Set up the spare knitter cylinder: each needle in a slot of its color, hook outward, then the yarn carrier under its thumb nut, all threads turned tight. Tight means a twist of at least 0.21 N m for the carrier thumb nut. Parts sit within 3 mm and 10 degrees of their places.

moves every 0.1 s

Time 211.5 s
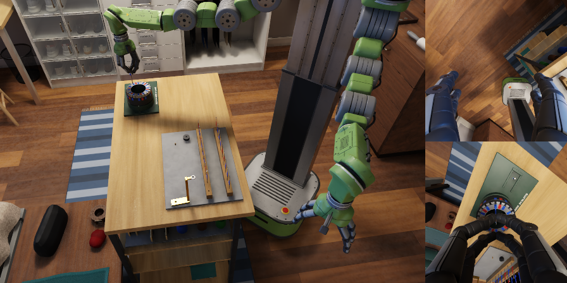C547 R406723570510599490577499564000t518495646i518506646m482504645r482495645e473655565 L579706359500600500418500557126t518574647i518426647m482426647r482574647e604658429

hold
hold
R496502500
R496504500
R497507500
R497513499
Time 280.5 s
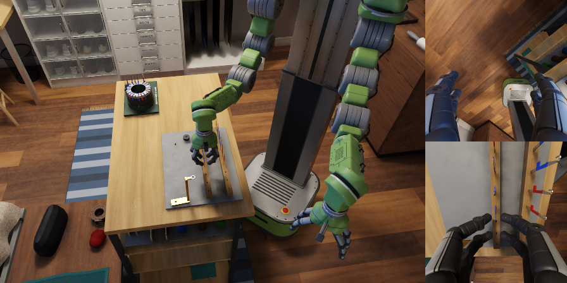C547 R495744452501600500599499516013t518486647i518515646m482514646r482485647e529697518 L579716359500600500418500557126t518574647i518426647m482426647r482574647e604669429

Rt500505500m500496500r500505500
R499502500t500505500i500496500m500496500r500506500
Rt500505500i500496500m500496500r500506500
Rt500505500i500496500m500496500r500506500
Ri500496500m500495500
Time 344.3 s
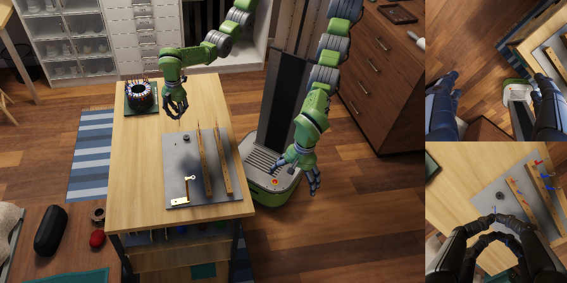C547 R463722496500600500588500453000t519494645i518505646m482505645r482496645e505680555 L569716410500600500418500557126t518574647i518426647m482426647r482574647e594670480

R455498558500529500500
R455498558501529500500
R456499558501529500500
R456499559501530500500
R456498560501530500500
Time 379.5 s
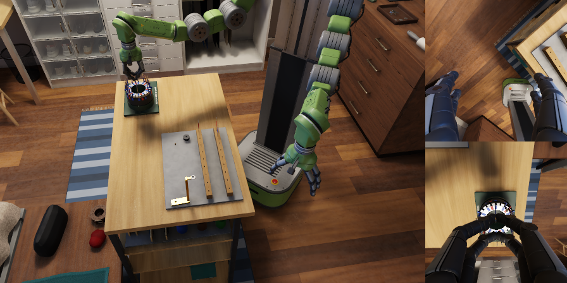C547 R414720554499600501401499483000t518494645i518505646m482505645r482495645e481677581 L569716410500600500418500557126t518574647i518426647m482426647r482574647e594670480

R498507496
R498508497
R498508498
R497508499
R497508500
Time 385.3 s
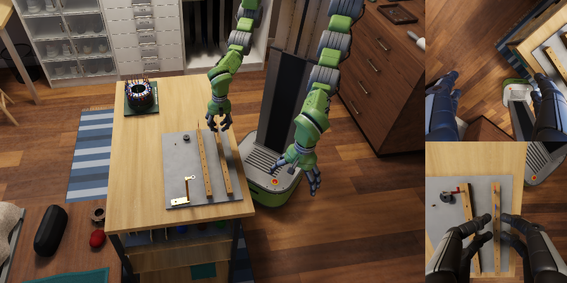C547 R509742494500600500599500516014t518485646i518515646m482515646r482486646e528687568 L569716410500600500418500557126t518574647i518426647m482426647r482574647e594670480

R498517501t500502500i500498500m500498500r500502500
R498510501500500500500t500504500i500495500m500496500r500504500
Rt500504500r500505500
Rt500504500i500495500m500496500r500505500
Rt500504500i500495500m500496500r500505500
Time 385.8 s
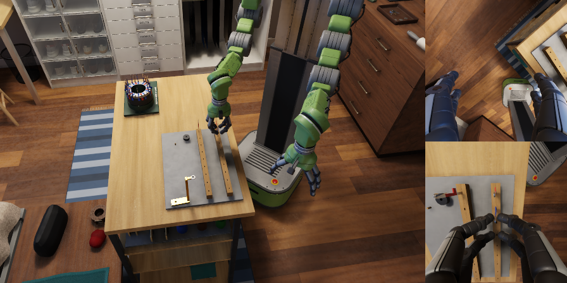C547 R508745495500600500599500516004t518490646i518509647m482510646r482491647e529689568 L569716410500600500418500557126t518574647i518426647m482426647r482574647e594670480

Rt500504500i500495500m500496500r500505500
Rt500504500i500495500m500496500r500505500
Rt500499500i500499500m500496500r500503500
Rt500510495i500485492m500487493r500514493
Rt500520489i500471482m500473484r500527483
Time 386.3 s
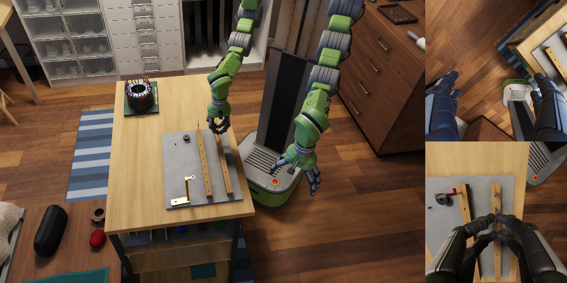C547 R508745495500600500599500515000t518492646i518506646m482506646r482495646e529689568 L569716410500600500418500557126t518574647i518426647m482426647r482574647e594670480

Rt500527483i500464473m500465474r500536473
R499500499i500465474
R498498499i500464474
R498494499m500466476
R498490500
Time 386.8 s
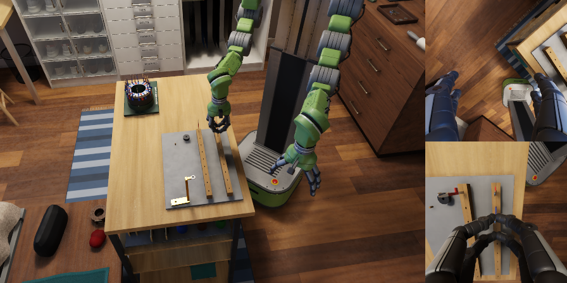C547 R508743495500600500599500515000t518494645i518505646m482505645r482496646e528688568 L569716410500600500418500557126t518574647i518426647m482426647r482574647e594670480

R499483500
R498477500
R492474504501501500500
R482473509501505500500
R463477518500517500500
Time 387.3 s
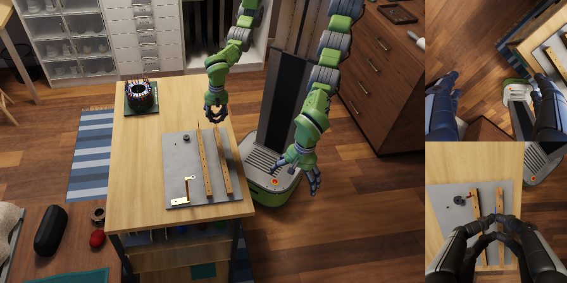C547 R504729498500600500600500510000t519494645i518505646m482505645r482496646e527683568 L569716409500600500418500557126t518574647i518426647m482426647r482574647e594670480

R446483526500530500500
R439490530501542499500
R439494530501549499500
R441496531500551500500e484500508
R443497532501552501500e484499510
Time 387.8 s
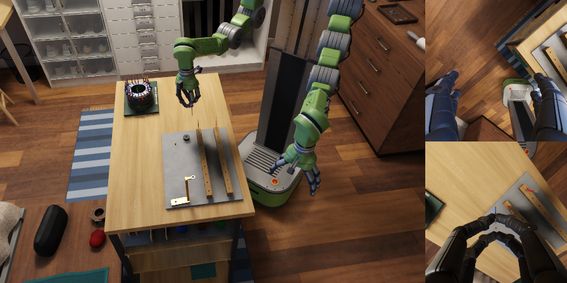C547 R474724515501600499576499435000t519494645i518505646m482505645r482496646e517682574 L569716410500600500418500557126t518574647i518426647m482426647r482574647e594670480

R445496533501552501500
R445496534501552501500
R446496535500551500500
R447497535500551500500e480496509
R449497535501551501500e481494508
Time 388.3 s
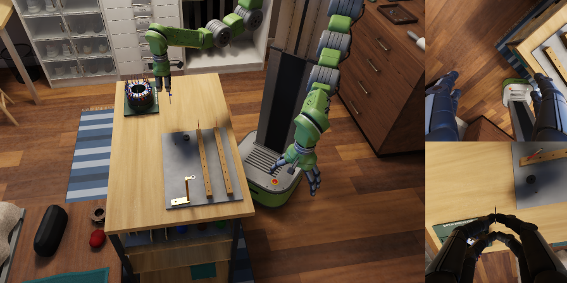C547 R447721534500600499491500400000t519494645i518505646m482505645r482496646e505682578 L569716410500600500418500557126t518574647i518426647m482426647r482574647e594670480

R450497535501552501500e479495507 Le504499500
R449496536501550501500e477494509
R448496535500546501500e475491509
R452498531500532501500
R458499525500517500500
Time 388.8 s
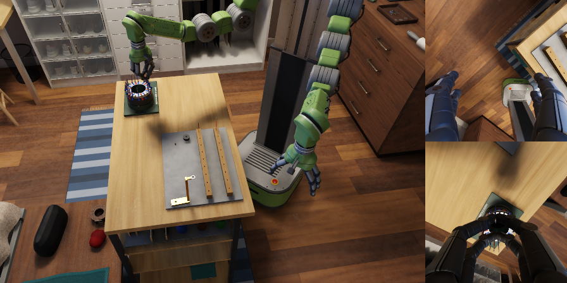C547 R422718553500600500425500434000t519494645i518505646m482505645r482496646e489677582 L569716410500600500418500557126t518574647i518426647m482426647r482574647e594670480

R470503516500507501500
R483508507
R493507502
hold
hold
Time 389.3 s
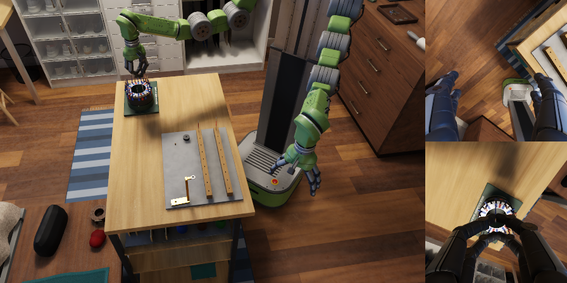C547 R417719557499600500423499437000t519494645i518505646m482505645r482496646e484677584 L569716409500600500418500557126t518574647i518426647m482426647r482574647e594670479

hold
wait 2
R497503499
R497503499
hold
hold
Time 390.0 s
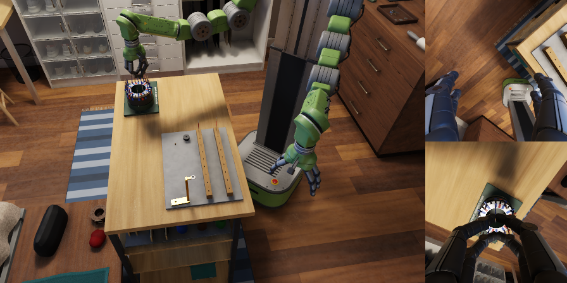C547 R417719557499600500423499436000t519494645i518505646m482505645r482496646e484677584 L569716410500600500418500557126t518574647i518426647m482426647r482574647e594670480

R498503498
R499504496
R500505495501500499500
R501506495
R500506496
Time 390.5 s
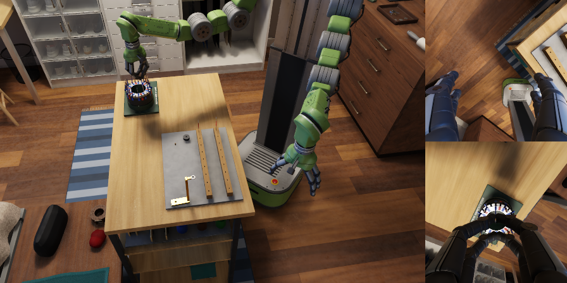C547 R418720555500600501423500436000t519494645i518505646m482505645r482496646e484677583 L569716410500600500418500557126t518574647i518426647m482426647r482574647e594670480

R499508498
R498508498
R498508499
R497508499
R497508500
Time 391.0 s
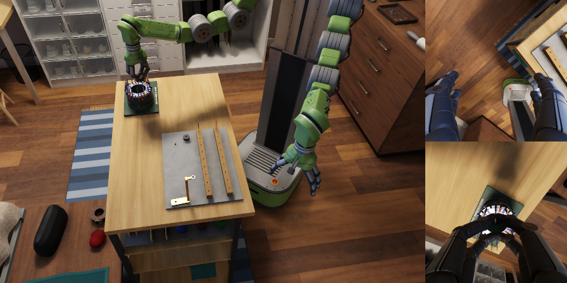C547 R418723555500600501423501436000t518494645i518505646m482505645r482496646e485679583 L569716410500600500418500557126t518574647i518426647m482426647r482574647e594670480

R497506500
R497504500
hold
hold
R497503499
R497506500
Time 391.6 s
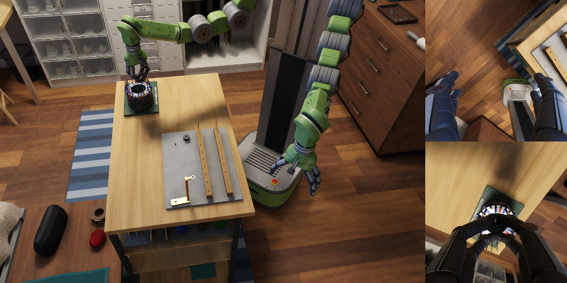C547 R418724555500600501423500436000t519494645i518505646m482505645r482496646e485679583 L569716410500600500418500557126t518574647i518426647m482426647r482574647e594670480

R497509500
R497515500
R497519499
R497519499
R498516499
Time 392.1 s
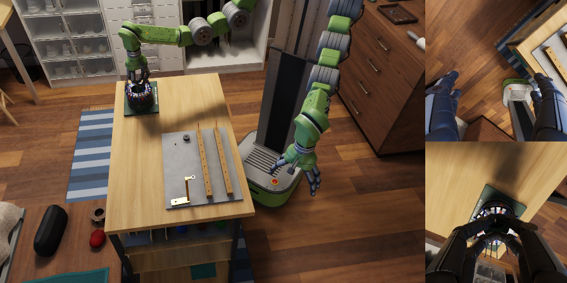C547 R418731555500600501423501436000t519494645i518505646m482505645r482496646e485682583 L569716410500600500418500557126t518574647i518426647m482426647r482574647e594670480

R498512499
R498508499t500519489i500472482m500473483r500528482
Rt500507497i500490495m500490495r500510495
Rt500499500i500501500m500501500r500499500
Rt500499500r500499500
Rt500498500i500501500m500501500r500499500
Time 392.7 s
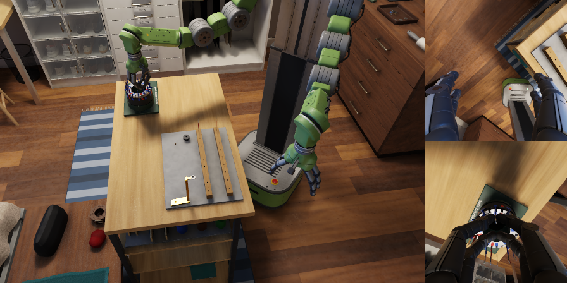C547 R418733555500600501423500436000t518492646i518507646m482507646r482494646e486684583 L569716410500600500418500557126t518574647i518426647m482426647r482574647e594670480

Ri500501499m500501499r500499499
Rt500499499
hold
R497501500t500498500i500502500m500502500r500498500
R498494500t500496501i500506501m500505501r500494501
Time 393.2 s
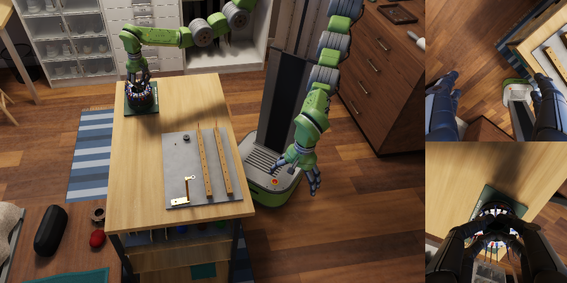C547 R418733555500600501423500436003t518490645i518509645m482509645r482492645e486684583 L569716410500600500418500557126t518574647i518426647m482426647r482574647e594670480

R499487498500499500500t500496501i500506501m500505501r500493501
R508485492500496500500m500504502
R517488484500490500500t500498500m500503501
R526496476500476499500i500501500
R530504471500462499500
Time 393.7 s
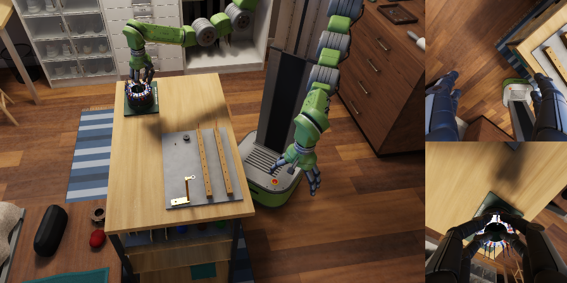C547 R425726549499600501435500424013t518485646i518514646m482514647r482486646e490682581 L569716410500600500418500557126t518574647i518426647m482426647r482574647e594670479

R532508468500454499500
R530509469500452499500e525499493 Le504503500
R530509470500452499500
R531508470500452499500
R533508470500452499500
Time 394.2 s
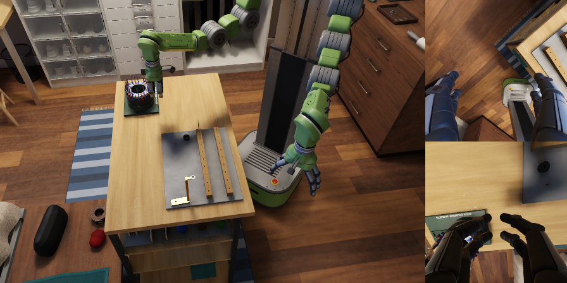C547 R442729533499600500515500401014t518485646i518515646m482515646r482485646e501683577 L569716409500600500418500557126t518574647i518426647m482426647r482574647e594670479

R535508470500452499500
R536508471500452499500
R537508472500452499500
R537508473500452499500
R538508473499452499500
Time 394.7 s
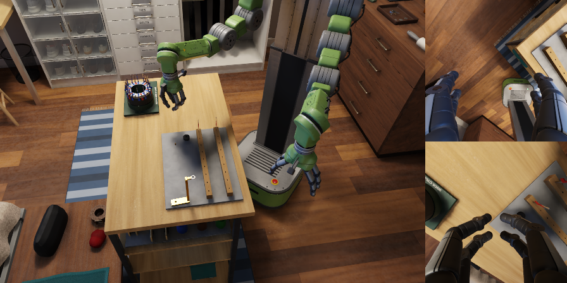C547 R461733517500600501586500449014t518485646i518515646m482515646r482485646e510683573 L569716409500600500418500557126t518574647i518426647m482426647r482574647e594670479

R541507473499452499500
R542508474500455500500
R541508475500467500500
R536508477500481499500
R526506482500492499500
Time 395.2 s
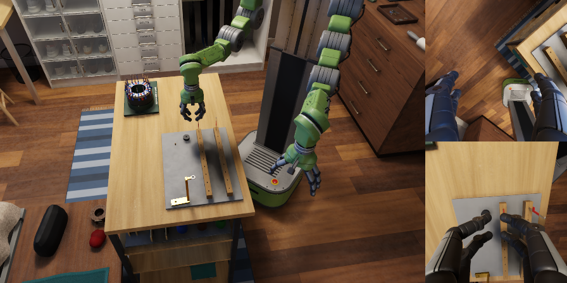C547 R483736504500600501599500513014t518485646i518515646m482515646r482485646e519683569 L569716410500600500418500557126t518574647i518426647m482426647r482574647e594670480

R515505489
R505503495499500500500
R500502498
hold
R499502500500500499500
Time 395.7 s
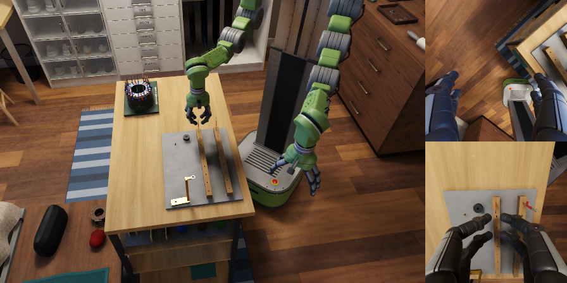C547 R487736501500600500599500515014t518485646i518515646m482515646r482485646e521684568 L569716410500600500418500557126t518574647i518426647m482426647r482574647e594670480

hold
R498504499
R498513500
R498522501
R498523502
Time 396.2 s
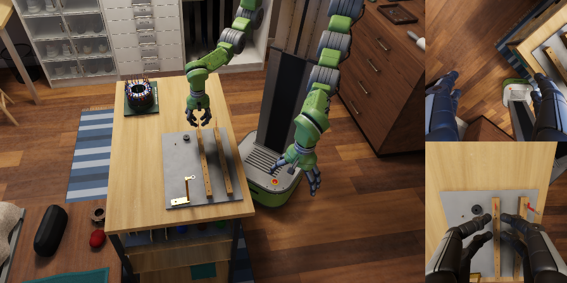C547 R487741501500600500599499516014t518485646i518515646m482515646r482485646e521686569 L569716409500600500418500557126t518574647i518426647m482426647r482574647e594670480

R498517501t500502500i500498500m500497500r500502500
R498510501t500504500i500495500m500495500r500505500
hold
Rt500504500i500495500m500495500r500505500
Rt500504500i500495500m500495500r500505500
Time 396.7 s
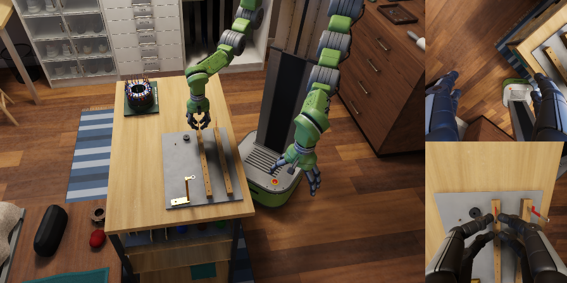C547 R487745502500600500599500515005t518489646i518510647m482510647r482490647e521688569 L569716410500600500418500557126t518574647i518426647m482426647r482574647e594670480

Rt500504500i500495500m500495500r500505500
Rt500504501i500495500m500496500r500505500
Rt500504498i500493497m500493497r500507497
Rt500514492i500479488m500479488r500521488
Rt500523485i500466476m500467477r500533477
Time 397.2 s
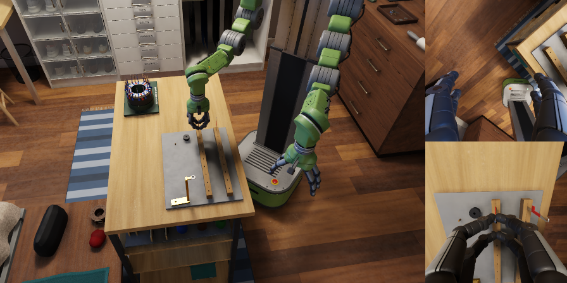C547 R487745502500600500599500515000t518493646i518506646m482506646r482495646e521688569 L569716410500600500418500557126t518574647i518426647m482426647r482574647e594670480

Rt500525484i500464474m500464474r500535474
R499501499m500464474r500535474
R498499499r500535475e504501501 Le505498500
R498494499
R498489499
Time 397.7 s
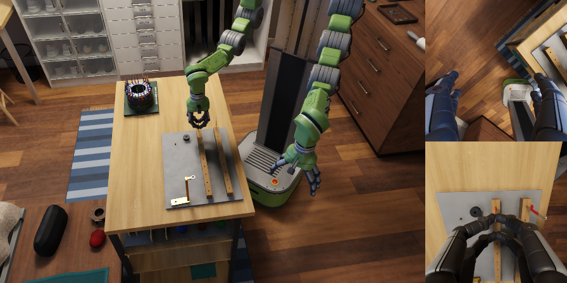C547 R487743501500600500599500515000t519494645i518505646m482505646r482496645e521688569 L569716409500600500418500557126t518574647i518426647m482426647r482574647e594669480

R498483500
R498477501
R492472505500501500500
R483468511500504500500
R467468523501516499500
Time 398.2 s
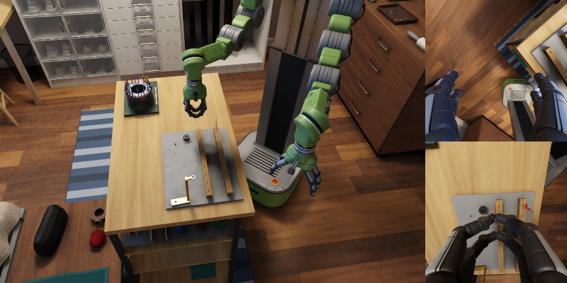C547 R483728505500600499599500511000t518494645i518505646m482505646r482496645e520682570 L569716409500600500418500557126t518574647i518426647m482426647r482574647e594669480

R452471534501528499500
R442476541501539500500
R438479544501546500500
R438480545501548500500
R439480547501548500500
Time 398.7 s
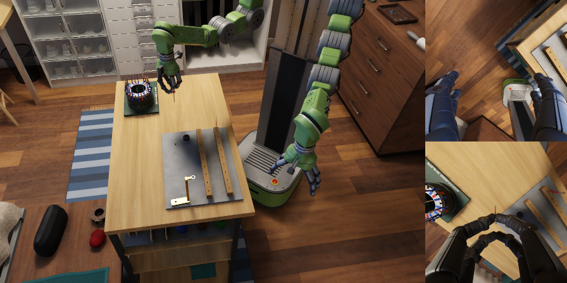C547 R454715529501600499580499440000t518494645i518505646m482505646r482496645e508677576 L569716410500600500418500557126t518574647i518426647m482426647r482574647e594669480

R440481548501548501500
R441481548501549501500
R442483549501548500500
R445486547500544501500
R454496540501534501500
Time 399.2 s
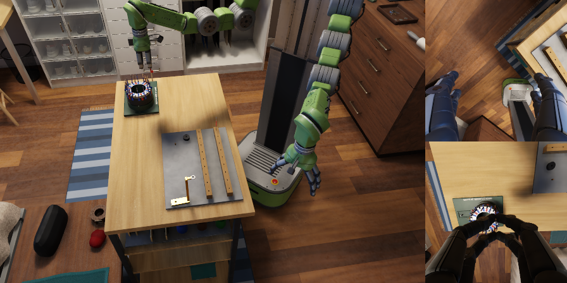C547 R426705555500600499508500400000t519494645i518505646m482505646r482496645e491671583 L569716410500600500418500557126t518574647i518426647m482426647r482574647e594669480

R465510529501523501500
R479526516501512501500
R491538505500505501500
R497536500
R498525499500500500500
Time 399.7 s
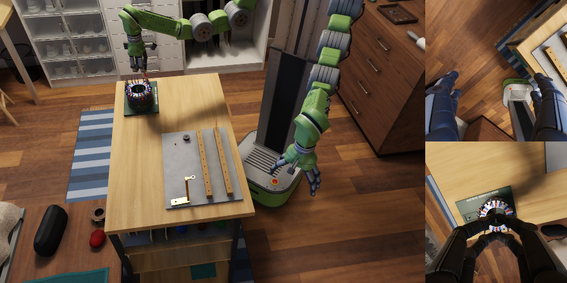C547 R419717562500600500491500400000t519494645i518505646m482505646r482496645e486679586 L569716410500600500418500557126t518574647i518426647m482426647r482574647e594669480

R498513499
hold
R498503499
hold
hold
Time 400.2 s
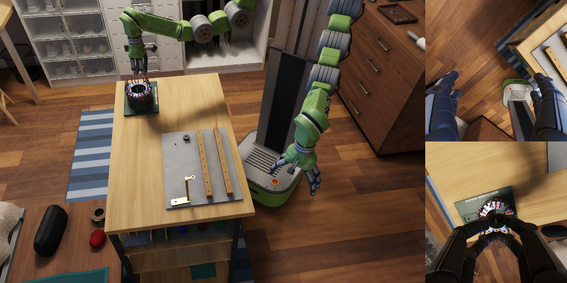C547 R420719562500600500491500400000t518494645i518505646m482505646r482496645e486681586 L569716410500600500418500557126t518574647i518426647m482426647r482574647e594669480

R499504499499500500500
R501505499498500500500
R503505499497500501500
R502505499497500501500
R501507500
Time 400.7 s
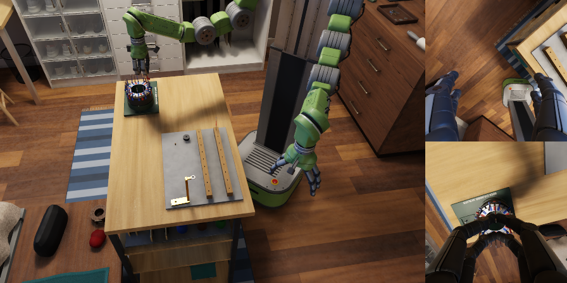C547 R421721561498600496491496400000t519494645i518505646m482505646r482496645e489684587 L569716410500600500418500557126t518574647i518426647m482426647r482574647e594669480

R499508499e508499502 Le505503500
R498509499
R498509499
R497508499
R497507499
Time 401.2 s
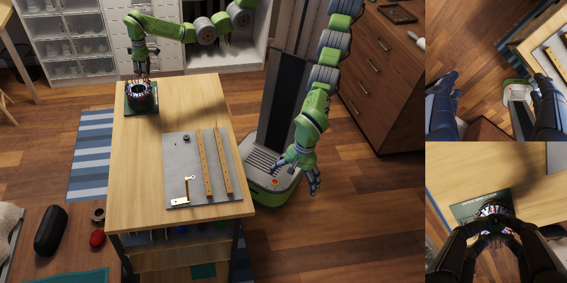C547 R422724561498600496491496400000t519494645i518505646m482505646r482496645e490684588 L569716410500600500418500557126t518574647i518426647m482426647r482574647e594670480

hold
R497504500
hold
R497502499
hold
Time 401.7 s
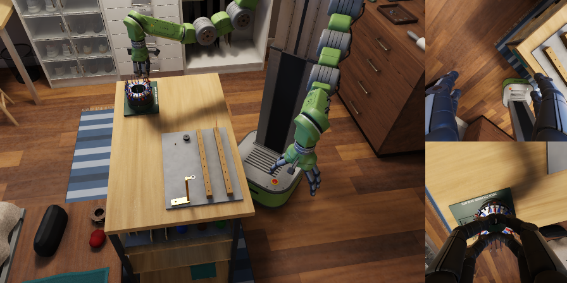C547 R421724561498600496491496400000t519494645i518505646m482505646r482496645e489685588 L569716410500600500418500557126t518574647i518426647m482426647r482574647e594670480

hold
R497506499
R497509500
R497513500
R498515499
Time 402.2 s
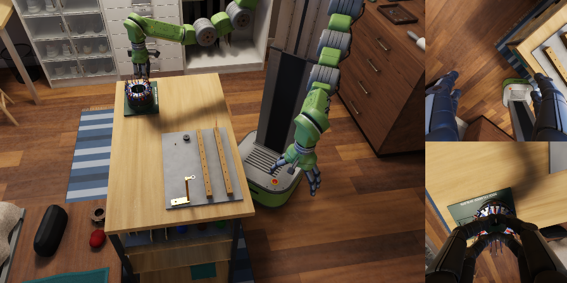C547 R421727562498600496491496400000t519494645i518505646m482505646r482496645e490686588 L569716410500600500418500557126t518574647i518426647m482426647r482574647e594670480

R498512499
R498509499t500518490i500472483m500472483r500528483
Rt500506497i500489495m500490495r500510495
Rt500499500i500501500m500501500r500499500
Rt500499500i500501500
Rt500499500i500502500m500501500r500499500
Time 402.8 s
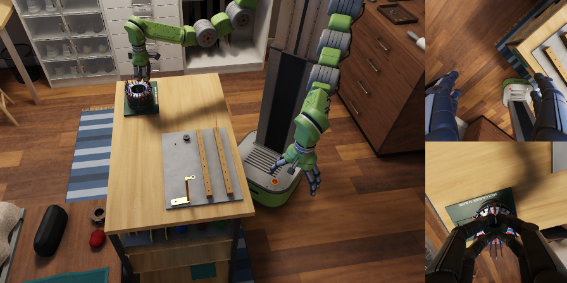C547 R421729561498600496491496400000t518492646i518507646m482507646r482494646e490687588 L569716410500600500418500557126t518574647i518426647m482426647r482574647e594670480

Rt500499499m500501499r500499499
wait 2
R498502499t500498500i500502499m500502500r500498500
R501497498t500495501i500506500m500506501r500494501
R506492494500499499500m500506501r500494501
R521494484500493500500t500497501r500495501
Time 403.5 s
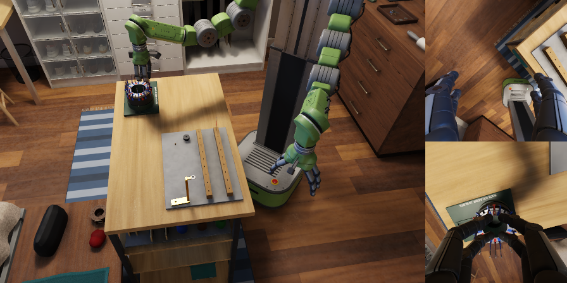C547 R423727560499600496491496400010t518487646i518513646m482512646r482488646e491687588 L569716410500600500418500557126t518574647i518426647m482426647r482574647e594670480

R536500473501485500500
R549506464501473499500i500501500m500501500
R554508459501461499500m500501500r500499500
R557510458501455499500t500499500
R558510458501454500500
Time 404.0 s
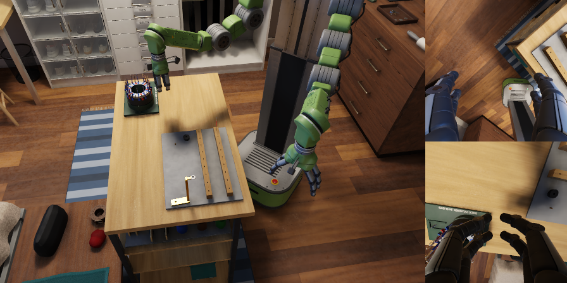C547 R448729542500600498544498410013t518486646i518515646m482515646r482485646e507690583 L569716409500600500418500557126t518574647i518426647m482426647r482574647e594670480

R559511459501453500500
R560511460501453499500
R561510461501453499500
R562510462500454499500
R562510463500456500500
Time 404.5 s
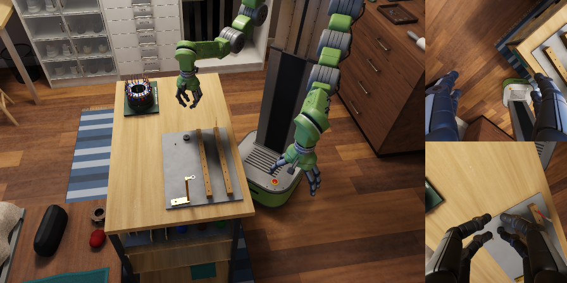C547 R480733520500600500596500473014t518485646i518515646m482515646r482485646e521691580 L569716410500600500418500557126t518574647i518426647m482426647r482574647e594670480

R560510464500461500500
R552509469500474499500e519499491
R541507475499486499500e515499491
R527505483e511501493
R516504489499499499500e507501495
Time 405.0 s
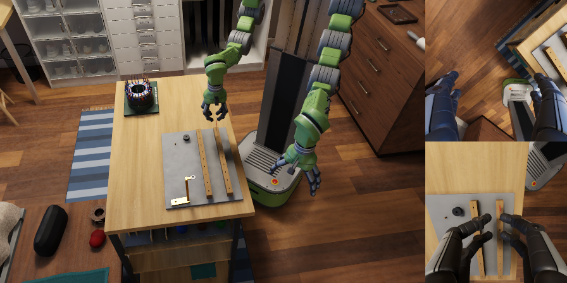C547 R505736505499600501599500516014t518485646i518515646m482515646r482485646e529691575 L569716409500600500418500557126t518574647i518426647m482426647r482574647e594670480

R506503494e505500497
Re503500500
hold
hold
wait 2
R499501500
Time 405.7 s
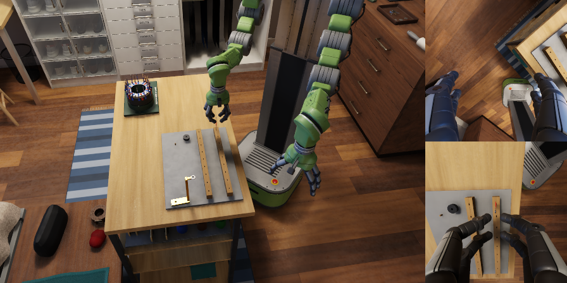C547 R507737504500600500599500516014t518485646i518515646m482515646r482485646e529692575 L569716410500600500418500557126t518574647i518426647m482426647r482574647e594670480

R500500500
hold
hold
hold
R498513500
